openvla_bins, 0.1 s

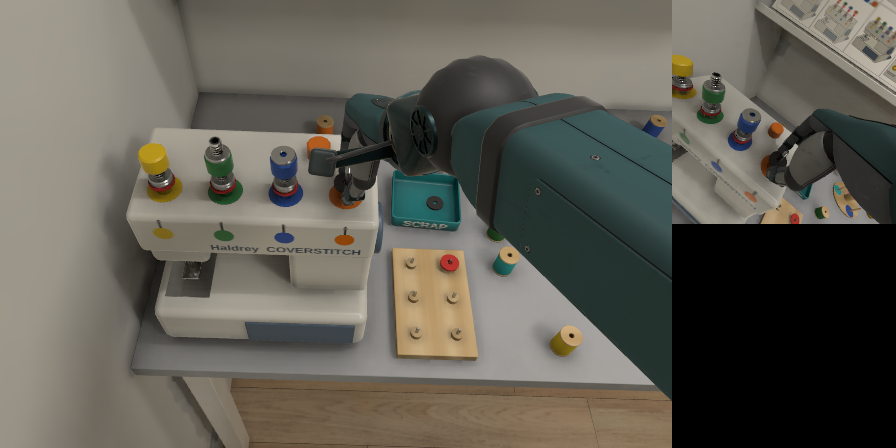R 13 -48 552, -24 55 80, -9 -83 54, 12, tips 15 27 124, 15 64 125, 6 44 66. Base. Camera 687, 4 -57 -82

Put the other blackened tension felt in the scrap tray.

129 121 119 128 128 128 0 128 128 128 128 128 128 128 128 127 128 128 128
